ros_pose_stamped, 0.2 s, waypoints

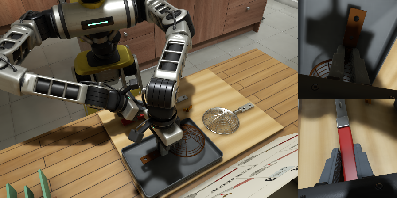R 408 99 892, -15 75 -64, 98 21 1, 23. L 596 84 922, 0 0 -100, -97 -22 0, 11. Base. Camera 952 -34 1468, -71 18 -69, 29 96 -5
right_pose: {position: {x: 0.4081, y: 0.0991, z: 0.8924}, orientation: {x: -0.569, y: -0.704, z: -0.270, w: 0.328}}
right_gripper: {position: 0.0230}
left_pose: {position: {x: 0.5962, y: 0.0838, z: 0.9219}, orientation: {x: 0.783, y: -0.623, z: 0.000, w: 0.002}}
left_gripper: {position: 0.0105}
base: {forward: 0.0000, left: 0.0000, turn_left: 0.000}

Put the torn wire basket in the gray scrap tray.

right_pose: {position: {x: 0.4071, y: 0.0988, z: 0.8895}, orientation: {x: -0.570, y: -0.704, z: -0.266, w: 0.330}}
right_gripper: {position: 0.0002}
left_pose: {position: {x: 0.5972, y: 0.0847, z: 0.9038}, orientation: {x: 0.786, y: -0.619, z: -0.001, w: 0.000}}
left_gripper: {position: 0.0002}
base: {forward: -0.0002, left: 0.0000, turn_left: 0.000}
